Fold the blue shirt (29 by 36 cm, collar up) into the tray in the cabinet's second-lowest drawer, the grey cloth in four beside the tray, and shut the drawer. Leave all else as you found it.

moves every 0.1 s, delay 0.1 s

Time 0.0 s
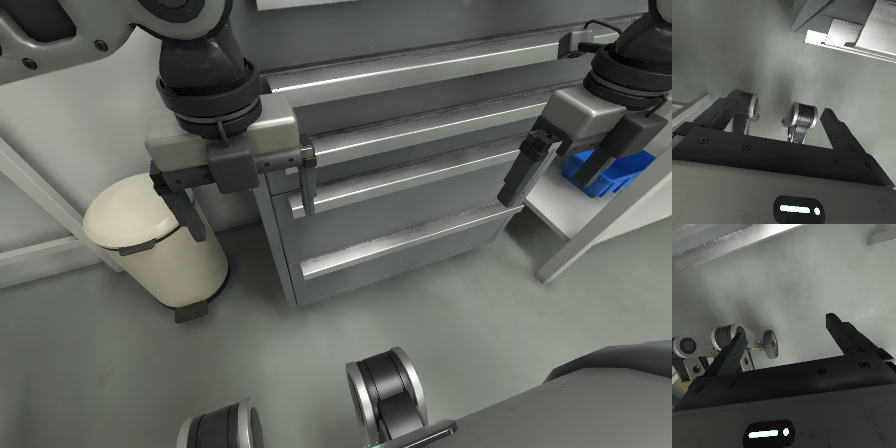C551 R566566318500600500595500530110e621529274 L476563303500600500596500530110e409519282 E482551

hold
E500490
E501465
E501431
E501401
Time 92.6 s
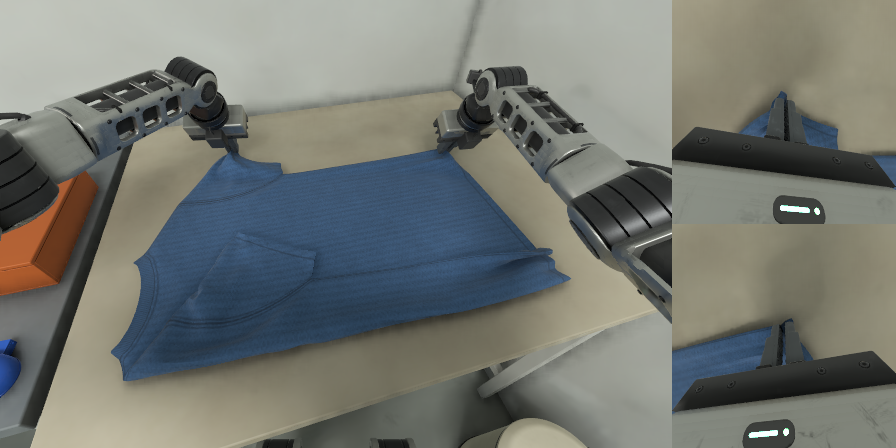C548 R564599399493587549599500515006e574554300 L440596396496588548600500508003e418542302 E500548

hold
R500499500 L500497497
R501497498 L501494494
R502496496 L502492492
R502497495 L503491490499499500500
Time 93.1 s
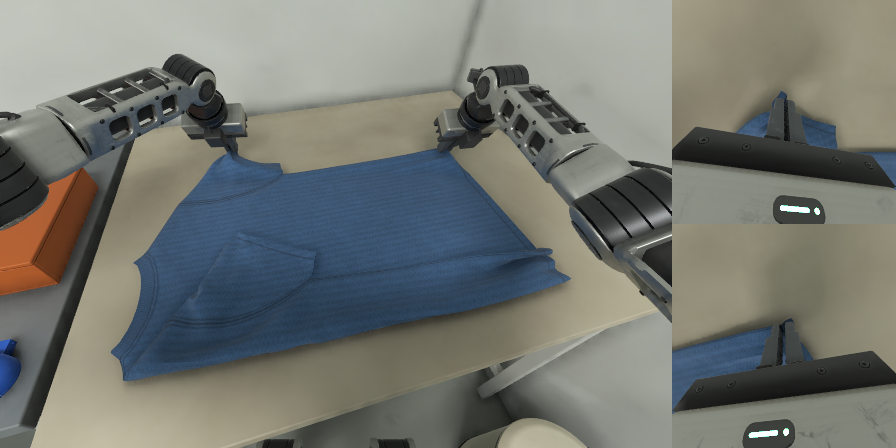C548 R564598398493587549599500515006e575554300 L440595395496588548600500508003e416542302 E500548

R502496495499499500500 L503488487
R502495494 L504486486499499500500
R502494493 L504485484
R503494493499500500500 L505484482498499499500
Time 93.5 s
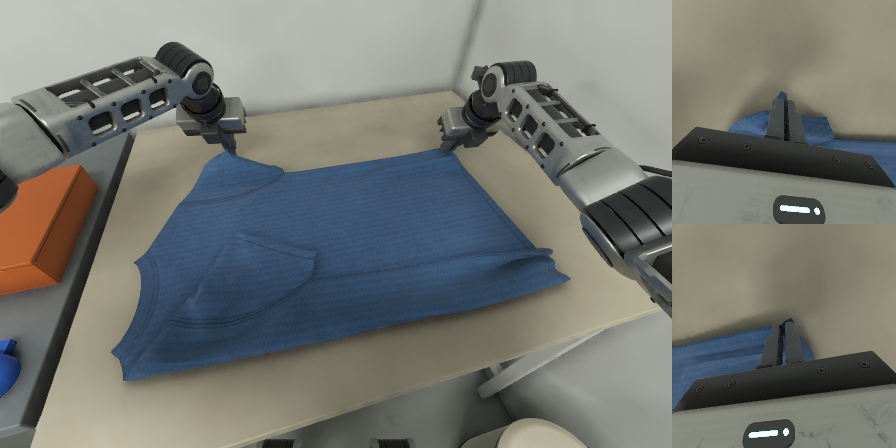C548 R564596396492587549599500516006e578555298 L442589389495588547600500509003e411540300 E500548

R503494492 L505482481
R502493492499499500500 L505480480498499500500
R503493491 L505480480
R503493491499500500500 L506481480498499500500
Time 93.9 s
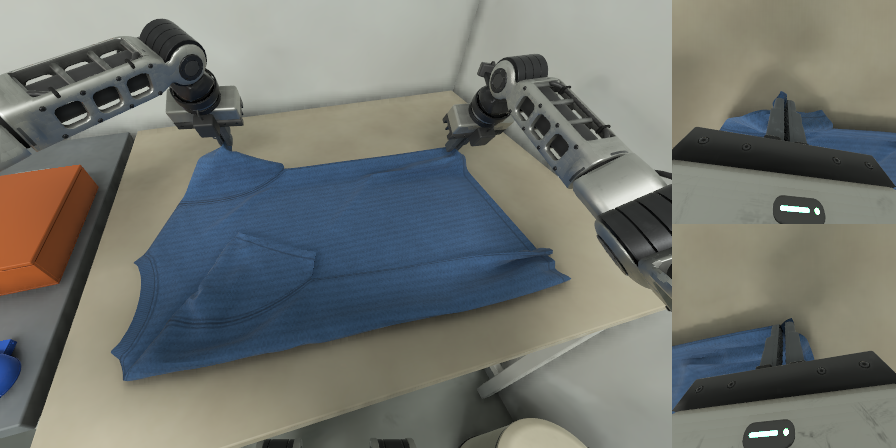C548 R566593392492588547599500516006e581556296 L444581381495589545599500511003e405537297 E500548

R503493491499500500500e511499495 L505482479
R503493491 L506482479499499500500
R503492490500499500500 L505482479e491488495
R503492490501499500500 L506482479e492489495
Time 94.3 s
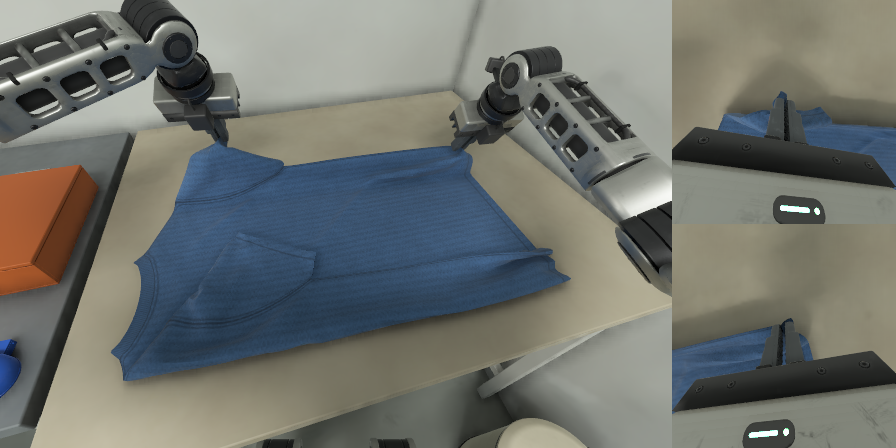C548 R567590388492588547599500517006e586556294 L446573371495590544599500512003e401534295 E500548

R504492490 L505482478499499500500
R503492490 L506482478
R503493489501499500500 L505483478500498500500
R503492490 L506482479
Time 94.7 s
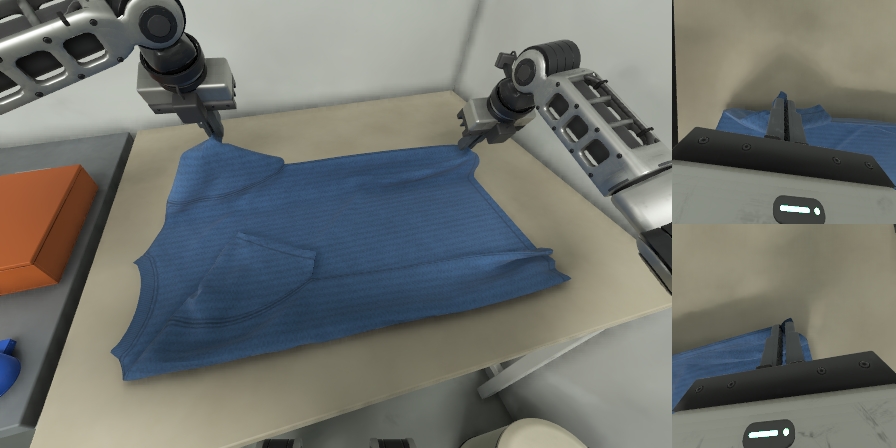C548 R568586384492588548598500518006e590558291 L449565362494590544599500513003e398530293 E500548

R503493490 L506485478
R503496491501500501500 L505490479499499500500
R503499491 L505499480500499500500
R503502491501499500500 L506507480501499500500
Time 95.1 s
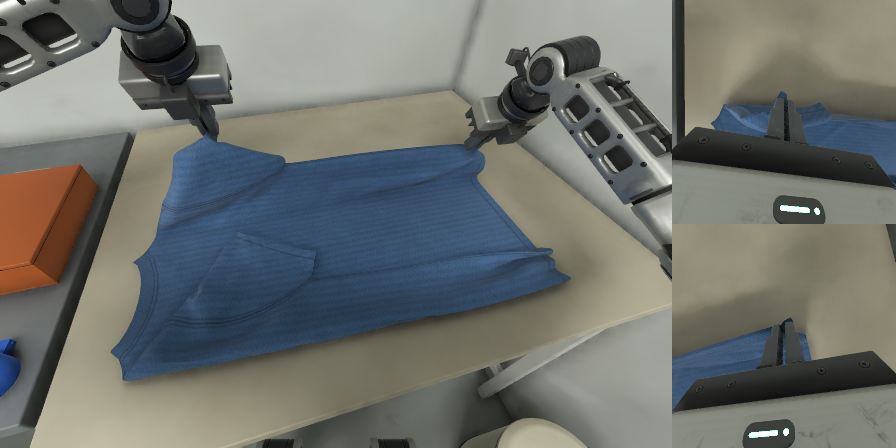C548 R569584379491586549598500518006e595559287 L451559353493590544599500515003e396528291 E500548

R502505491501499500500 L505515480502499500500
R502506491502499500500 L505518480502499500500
R503507491 L505520480501499500500
R503507492501500501500 L505519480501499500500e495505495
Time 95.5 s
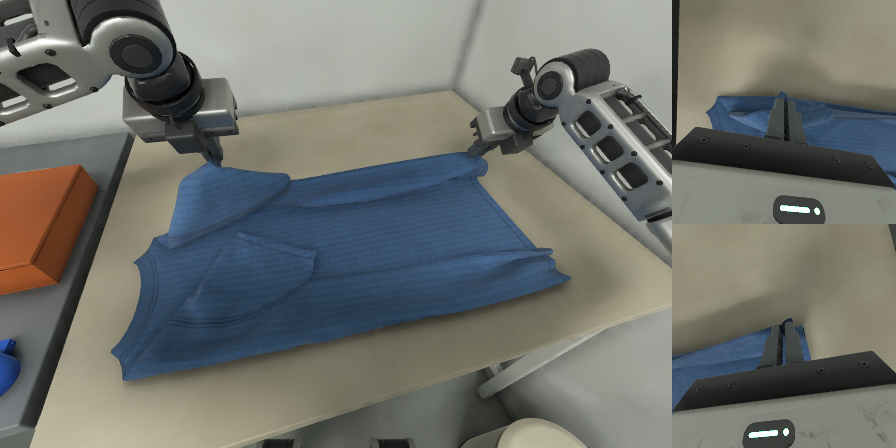C548 R570586375490585551598500519006e598561283 L453566344493588546599500516003e393530289 E500548

R502507492501500501500 L505520480502499500500
R502507491502499500500 L506520480502499501500
R503508492 L505521480501499501500
R503508492501500500500 L505520481501499500500
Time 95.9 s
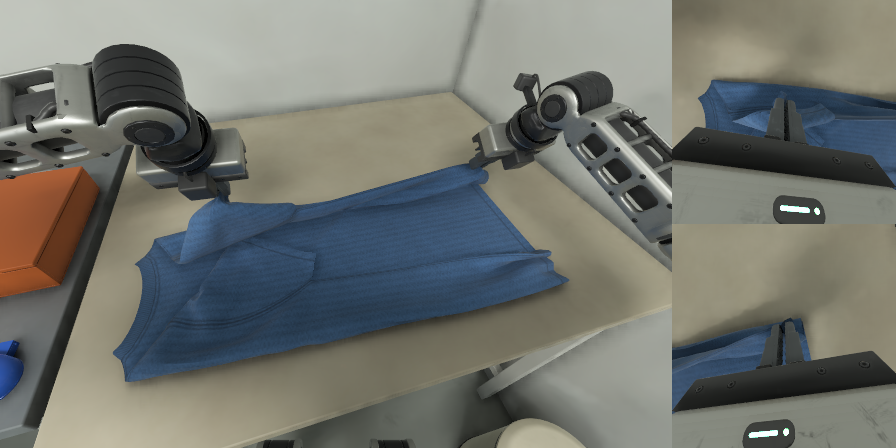C548 R571590372489584552598500520006e601564278 L455575336491587548598500518003e392535287 E500548

R502509492501500501500 L505520482502499500500
R502509493502499501500 L505521482502499500500
R502509494 L505522482502499501500
R502510493501499500500 L504522482502499501500
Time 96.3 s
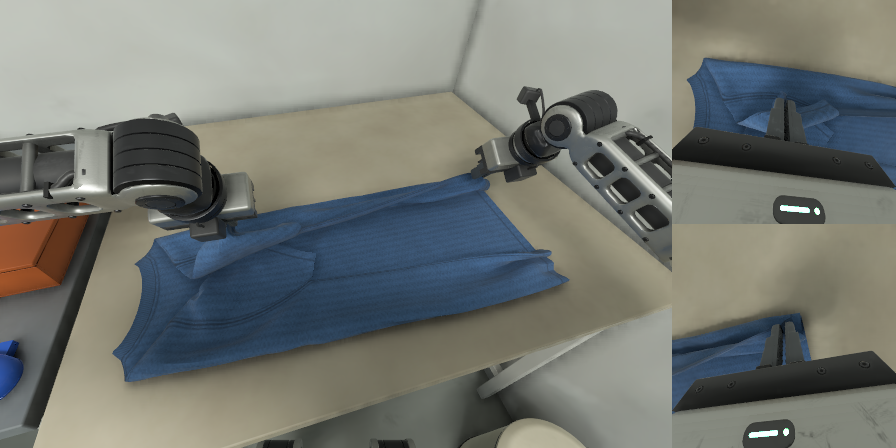C548 R572594368488583555598500521006e604566274 L457585327490586551598500519003e392540287 E500548

R502510493501500500500 L504520483501499500500e503510501
R501509494502500500500 L504519484501499500500e504509502
R501508495 L504517486502499500500
R502506496501499500500 L504515487
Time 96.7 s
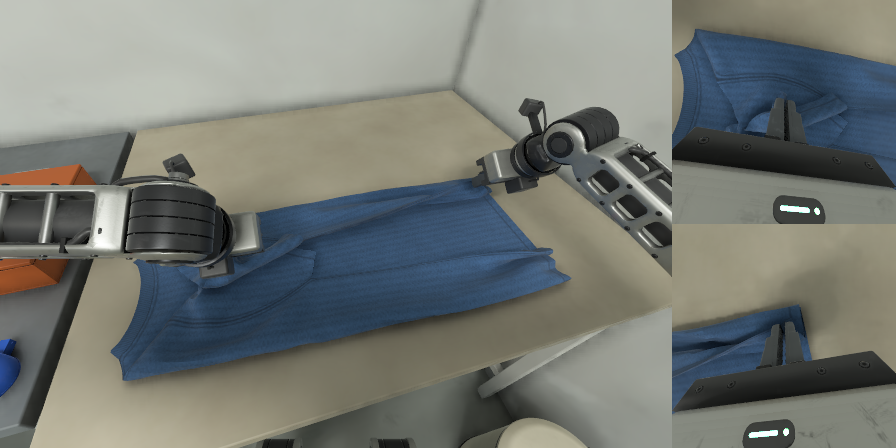C548 R573597365488582556598500521006e606567270 L459592320489584553598500520003e393544287 E500548

R502506496 L503514489501499500500
R501506496501500500500 L502512491
R501505497 L502509493501499501500
R501503497 L502508494
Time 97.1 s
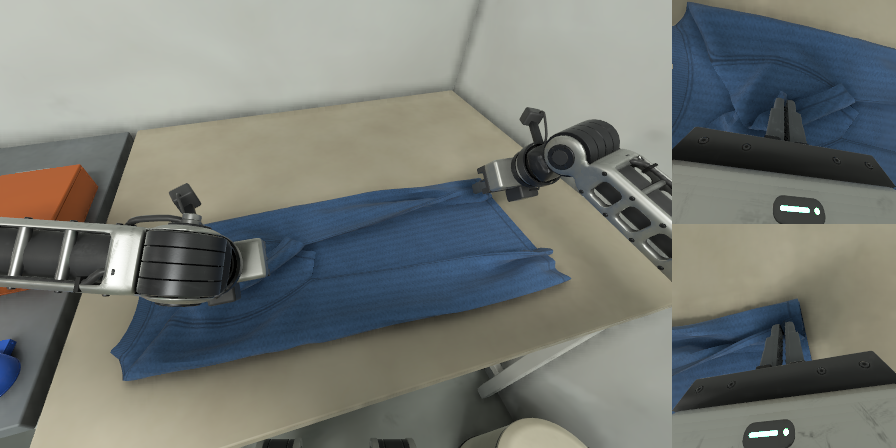C548 R573600364488581557598500522006e607568267 L460598315488583554598500522003e394548287 E500548

L501505496
R500501500
R500501500
hold
hold
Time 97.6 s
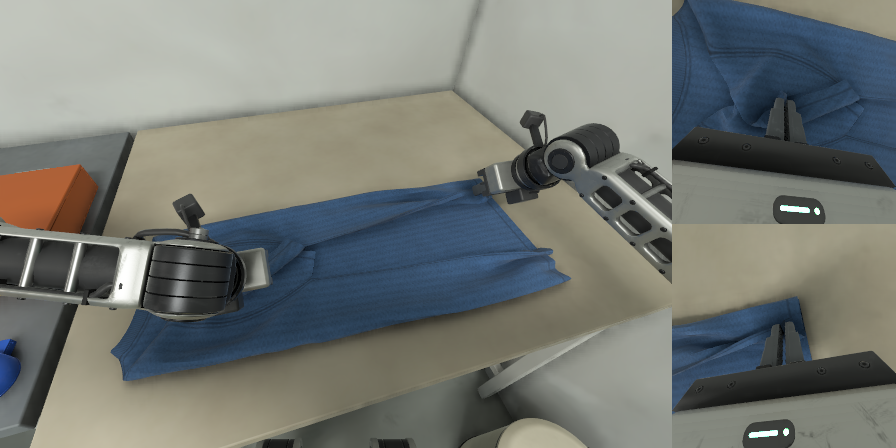C548 R573600363488581557598500522006e607568266 L461600314488583555598500522003e396550287 E500548

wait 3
R500498502 L499495504
R499497504 L498491509
R498495506499500500500 L497487513499501499500
R498493507 L495483516498501499500
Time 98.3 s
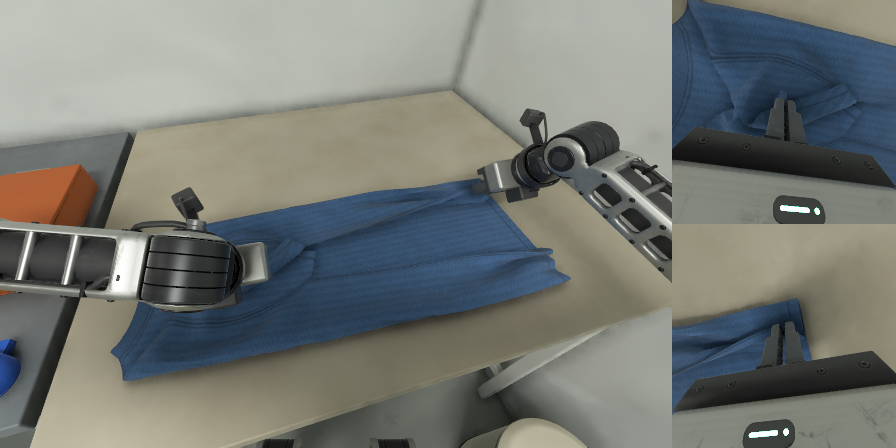C548 R573599364488581557598500522006e607568267 L460598316488583554598500522003e395549287 E500548

R497491509499500500500 L494479519498501500500
R498491510498501500500 L495477522498501500500e495482501
R497491510 L494477523e496480501
R497491510499500499500 L494477523498501499500e497483500
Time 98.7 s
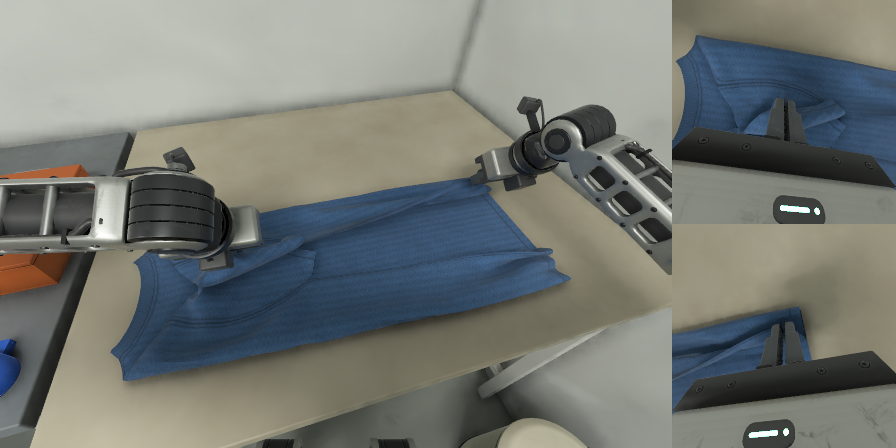C548 R572596368488582555598500521006e605567272 L458589324489585552598500520003e392542287 E500548

R497490510499500499500 L494476523498501499500
R497491510498501500500 L494476523498501500500
R498492511498501500500 L494477523498501500500
R497492511498501499500 L494478524
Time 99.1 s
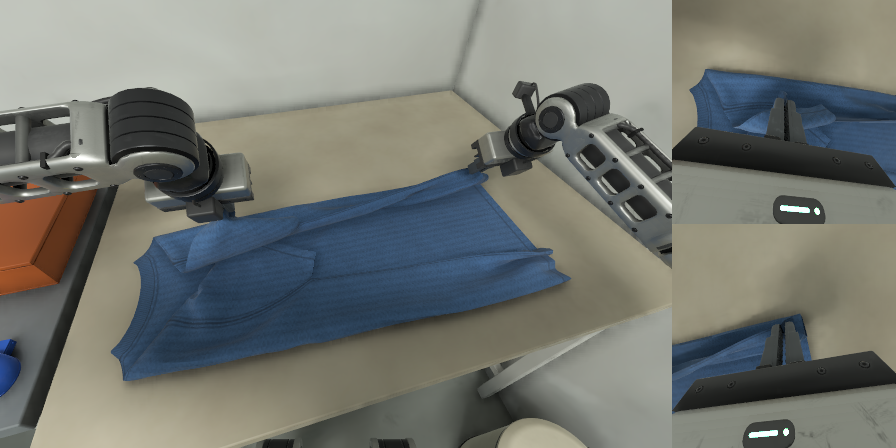C548 R571592372489584554598500520006e601565277 L456579334491586549598500519003e392536287 E500548

R497493511 L494478524498500499500
R497493511499500500500 L494478524498500499500
R497493511498501500500 L494478524498501500500
R496493512 L494479524498501500500
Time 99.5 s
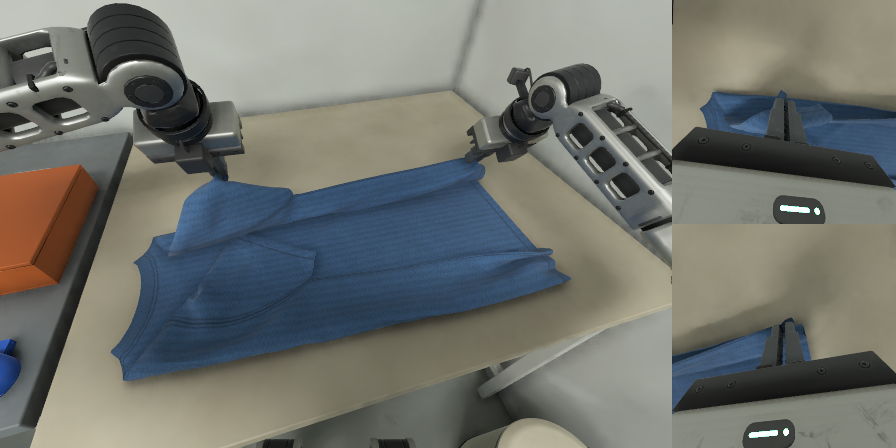C548 R570589377490585552598500520006e597563283 L453569344492588547598499518003e393532289 E500548

R497495512499501499500 L493482524498500500500
R497497511498500499500 L494486524498500500500
R497502512 L493497525
R496506513 L493508525
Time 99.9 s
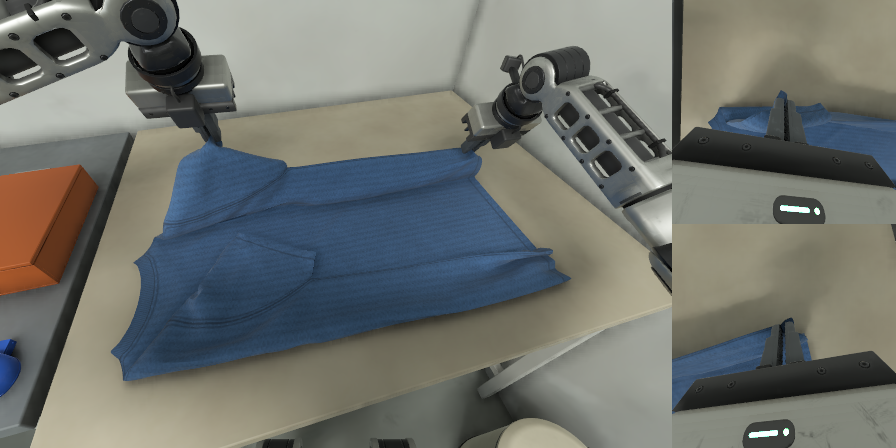C548 R569587382491586549598500519006e593560288 L451562355492590543599500517003e396528292 E500548

R496509513 L494515523
R497509511 L495515519e504503503
R498507508 L496513515
R499505506 L497509511
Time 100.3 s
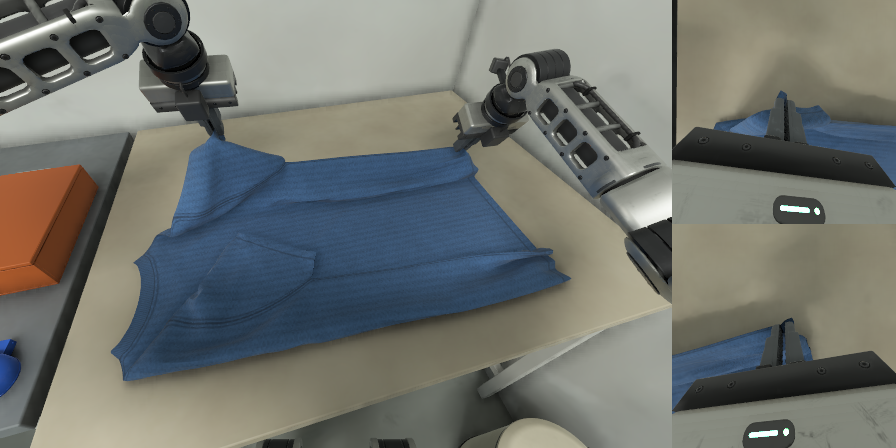C548 R567590387491587549598500519006e588559292 L448567364492590543599500517003e399530294 E500548

R499503503 L498505506
hold
L500500500
hold
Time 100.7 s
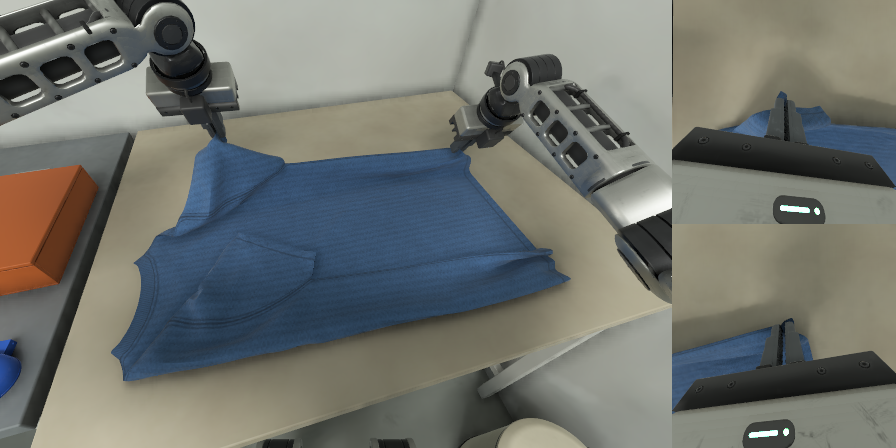C548 R567592389491587549598500519006e586558293 L447569368492590543599500517003e400531294 E500548

hold
R501499498 L501498496
R501498496 L502496492
R502496494501500501500 L503494489501500500500
R502495493 L504493487
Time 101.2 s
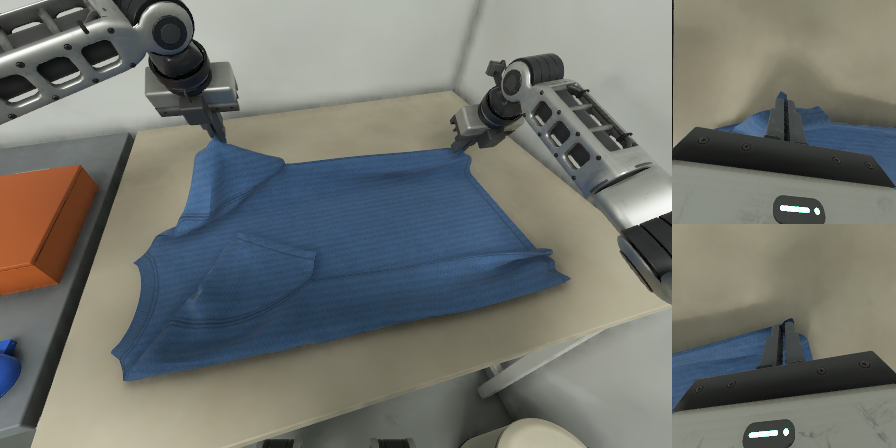C548 R567591388491587549598500519006e587559292 L448568366492590543599500517003e399531294 E500548

R503495491501500500500 L504491484501500500500
R503495490501500500500 L505491481501500500500
R503495490502500500500 L505493480502500500500
R503497490502500500500 L505498481
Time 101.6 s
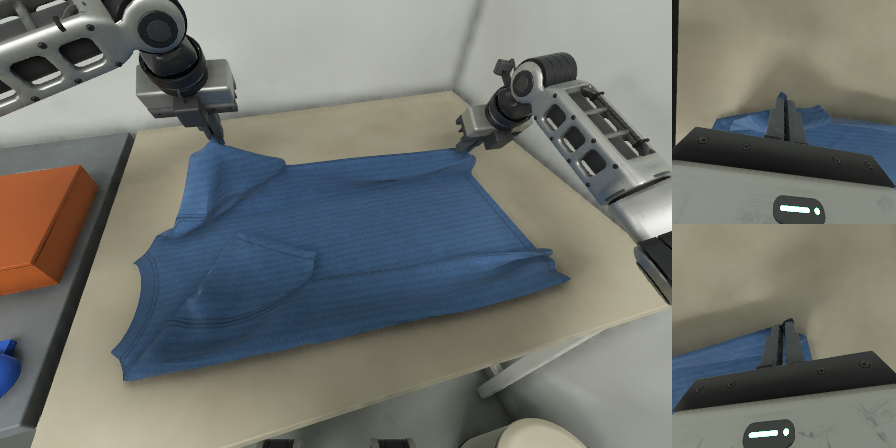C548 R568589385490586551598500519006e591560289 L450565359493589545599500517003e397530292 E500548

R502500491 L505505482501500500500
R502503493501500501500 L504510483501499501500
R501504494502499501500 L504515484502499501500
R502505494 L504517484
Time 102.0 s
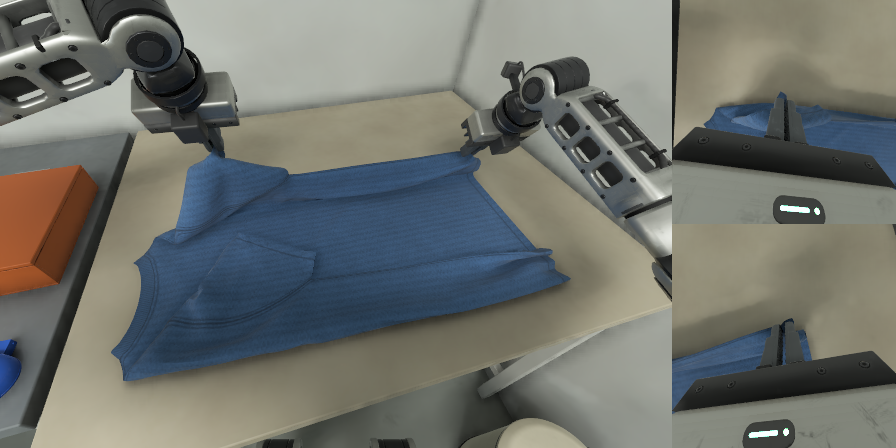C548 R569589381490584553598500519006e595562285 L451566351492588548599500517003e394531290 E500548

R502506494501500500500 L504518484502500500500e495505495
R501506494502500500500 L504518485502499500500
R502506494502499500500 L504518485502499500500
R502506495 L504518485502500500500
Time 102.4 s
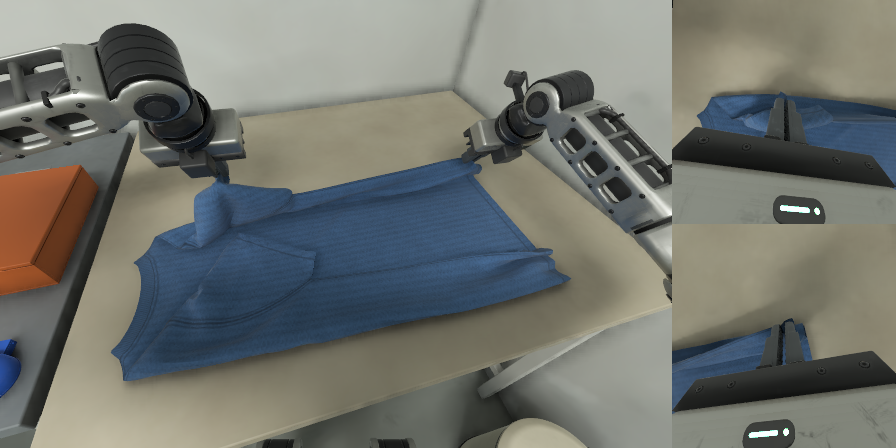C548 R570591378489583555598500519006e597565282 L453574344491586550598500518003e392534288 E500548

R501506495501499501500 L504518485502500501500
R501506495e507501492 L503518485502499501500
R502507495501500500500 L504519486
R501506495501500500500 L503519486501499500500
